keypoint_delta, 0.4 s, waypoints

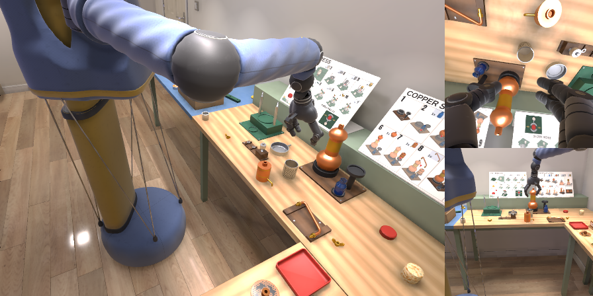R 349 543 839, 30 93 19, -55 1 83, 68, tips 0 -45 176, 15 45 178, -15 46 178. Base. Camera 765, 3 59 81, 100 -4 0

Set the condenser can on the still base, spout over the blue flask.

R369566451504501540451499504t500497500i500502500m500502500 B500500500
